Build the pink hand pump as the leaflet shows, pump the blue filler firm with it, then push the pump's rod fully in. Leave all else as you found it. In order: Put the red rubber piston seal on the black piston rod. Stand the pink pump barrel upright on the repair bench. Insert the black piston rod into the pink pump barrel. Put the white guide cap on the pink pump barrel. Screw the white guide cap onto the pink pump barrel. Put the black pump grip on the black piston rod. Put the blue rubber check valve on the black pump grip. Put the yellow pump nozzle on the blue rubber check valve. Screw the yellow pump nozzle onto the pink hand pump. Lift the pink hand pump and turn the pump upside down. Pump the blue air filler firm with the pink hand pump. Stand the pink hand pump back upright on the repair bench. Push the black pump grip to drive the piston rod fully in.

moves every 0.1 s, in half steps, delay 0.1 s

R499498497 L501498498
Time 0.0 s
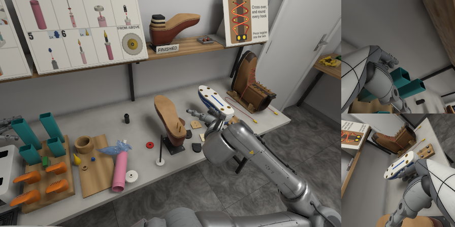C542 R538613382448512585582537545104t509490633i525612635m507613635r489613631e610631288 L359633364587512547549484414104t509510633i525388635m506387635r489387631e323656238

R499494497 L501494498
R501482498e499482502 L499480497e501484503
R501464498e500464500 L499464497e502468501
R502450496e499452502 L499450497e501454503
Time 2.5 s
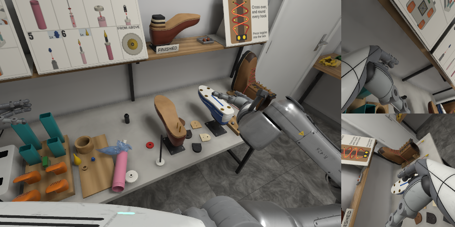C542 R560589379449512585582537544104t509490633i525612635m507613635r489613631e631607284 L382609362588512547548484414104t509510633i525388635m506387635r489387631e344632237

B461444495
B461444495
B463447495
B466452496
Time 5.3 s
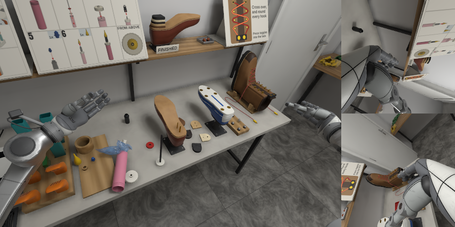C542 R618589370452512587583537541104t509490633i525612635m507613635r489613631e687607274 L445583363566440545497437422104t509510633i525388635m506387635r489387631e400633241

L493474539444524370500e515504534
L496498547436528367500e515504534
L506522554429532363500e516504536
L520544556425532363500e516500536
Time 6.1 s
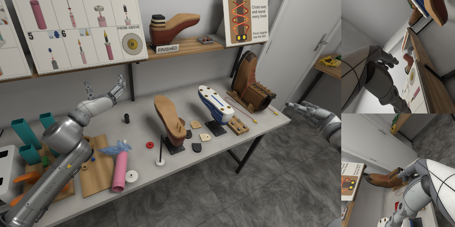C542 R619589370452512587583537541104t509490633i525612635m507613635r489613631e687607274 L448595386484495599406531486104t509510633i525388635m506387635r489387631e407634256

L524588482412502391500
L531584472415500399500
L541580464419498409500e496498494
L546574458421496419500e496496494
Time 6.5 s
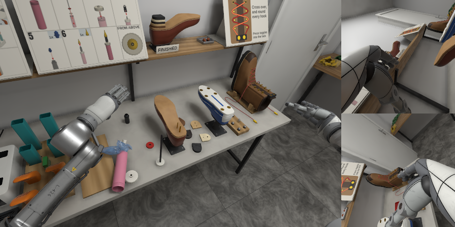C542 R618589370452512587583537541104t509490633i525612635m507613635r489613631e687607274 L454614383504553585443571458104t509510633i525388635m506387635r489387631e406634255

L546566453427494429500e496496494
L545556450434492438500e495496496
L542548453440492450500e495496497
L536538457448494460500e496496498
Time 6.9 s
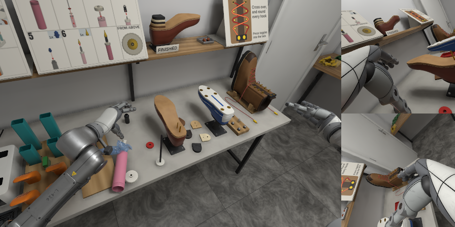C542 R619589370452512587583537541104t509490633i525612635m507613635r489613631e687607274 L465630373538579549483558420104t509510633i525388635m506387635r489387631e406635253

L530528463457494469500e498496499
L522520471469496477500e498496499
L515512478480496486500
L506506487490498493500
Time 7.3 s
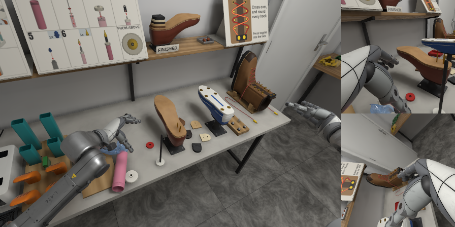C542 R619589370452512587583537541104t509490633i525612635m507613635r489613631e687607274 L473637364557579525499531405104t509510633i525388635m506387635r489387631e405635252

hold
hold
hold
hold
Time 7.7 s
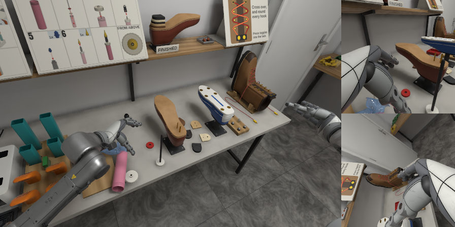C542 R619589370452512587583537541104t509490633i525612635m507613635r489613631e687607274 L473638363558578523500528404104t509510633i525388635m506387635r489387631e405635252

hold
L498496495
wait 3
Lm500501500
Li498500500m499513501r500507501
Li495500500m499546486r499535497
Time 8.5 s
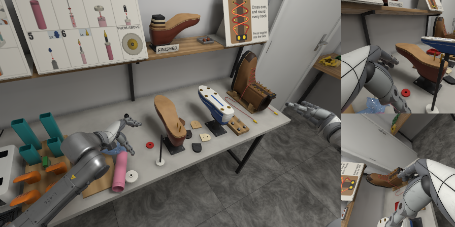C542 R619589370452512587583537541104t509490633i525612635m507613635r489613631e687607274 L473638363558578523500528404104t509510633i525388635m506388635r489387631e405635252

Li493500500m499557464r500565471
Li494500500m501547451r500558448
Li496500500m501521463r503531446
Lm501506484r501506468
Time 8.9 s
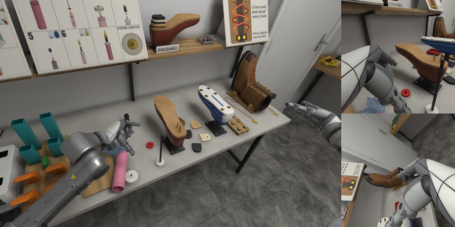C542 R619589370452512587583537541104t509490633i525612635m507613635r489613631e687607274 L473638363558578523500528404075t509510633i518388635m506450594r489455592e405635252

Lm501502492
Lm500501495r500500497
L502500501499500502500t501495501i500503501
L503508508495498502500t501492501i500506501
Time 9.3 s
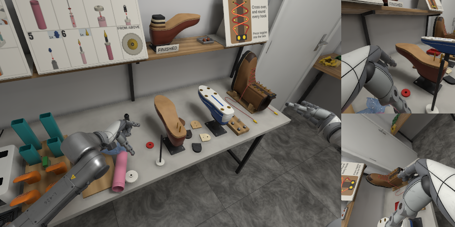C542 R618589370452512587583537541104t509490633i525612635m507613635r489613631e687607274 L473638363557579523500528404071t509509633i516390635m507453581r489456572e405634252

L506522520490494502500t502489500i500509500
L511540538482492505500t502489500i500510500
L515558553476490509500t502490499i500509499
L521574565473486510500t502491496i500510496
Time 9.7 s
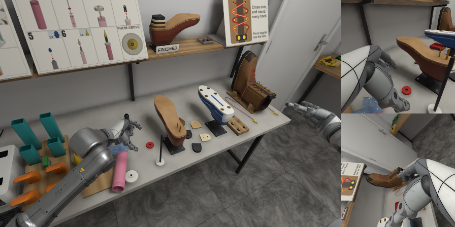C542 R619589370452512587583537541104t509490633i525612635m507613635r489613631e687607274 L475644369555582517503519402053t511497634i516401636m506453581r489456572e408635258

L521578565473484510500t502490493i500510493
L518572557476484509500t502491491i500510490
L511558543482486505500t501496495i500504495
L506538529490488502500t501497497i500501499
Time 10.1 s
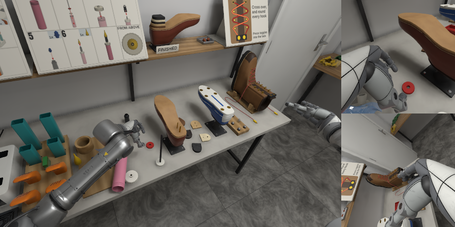C542 R619589370452512587583537541104t509490633i525612635m507613635r489613631e687607274 L479661382549587506513499401033t514484625i517415626m506453581r489456572e421635274

L502520514496492503500t500495500i500505500m500500498r500500498
L500506504499496502500t500501501i500501499m500499500r500500499
Lt500500499
Lt500495500i501505499m500500499r500500499
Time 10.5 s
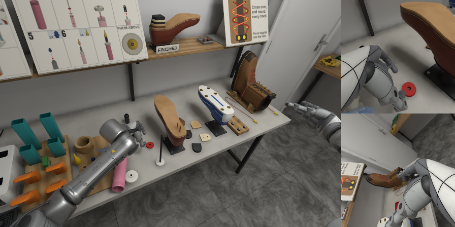C542 R619589370452512587583537541104t509490633i525612635m507613635r489613631e687607274 L479664385548588505517497401032t514483625i516417626m506453580r489456571e423636276

Lt500500499i500499499m500501500r500500501
L501500498t500498500i500502499
L504504497t500494499i500506498m500500498r500500498
L508512497t500501500i500499500m500499500r500501500
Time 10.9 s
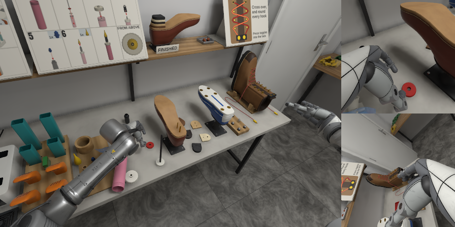C542 R619589370452512587583537541104t509490633i525612635m507613635r489613631e687607274 L479664385548588506517497401028t514481624i517418625m506454580r489456571e423636276

L512522497t500503499
L516530499501498498500i499494500m500500502r500500502
L520536500
L520536500
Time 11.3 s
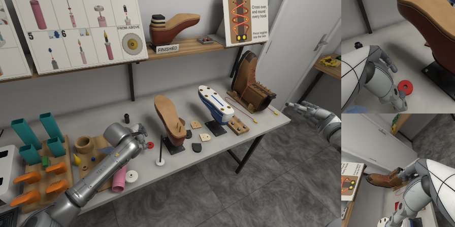C542 R619589370452512587583537541104t509490633i525612635m507613635r489613631e687607274 L482670385548587506517497402031t514482624i516417625m506453580r489457571e425639276

L516530499502500501500
L512520499
L505512498
L503504499
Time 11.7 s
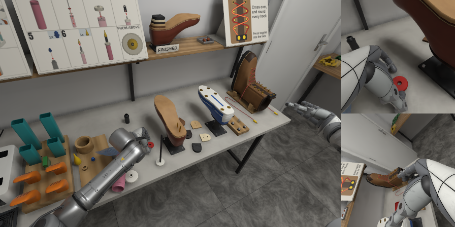C542 R619589370452512587583537541104t509490633i525612635m507613635r489613631e687607274 L485676385548587507517498402031t514482623i516416624m506453580r489456572e429643276

hold
hold
Lt500498499i500502500
Lt501495499i501505500
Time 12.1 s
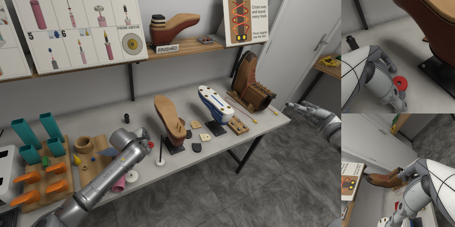C542 R619589370452512587583537541104t509490633i525612635m507613635r489613631e687607274 L486676385548587507518498402031t514482623i516417624m506453580r489456572e429643276

Lt501495499
hold
Li500505500
Lt500499500i500505500
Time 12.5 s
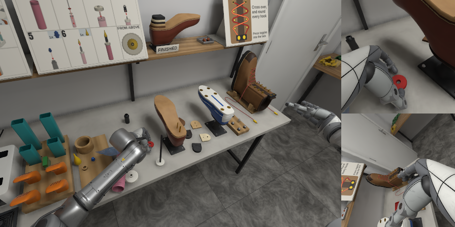C542 R619589370452512587583537541104t509490633i525612635m507613635r489613631e687607274 L486676386548587507518498402024t515478622i517421624m506453580r489456572e429643276

Lt499504500i500505500
Li500505500
Li501505500
Li501505500
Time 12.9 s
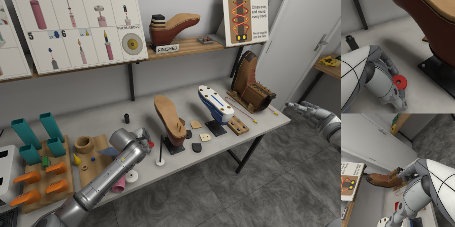C542 R619589370452512587583537541104t509490633i525612635m507613635r489613631e687607274 L486676385548587507517498402024t515480622i517427624m507453580r489456572e429643276

Li501505500
Li500505500
Lt500497500i500502499r500500499
Lt500493500i500504498m500500498r500500498
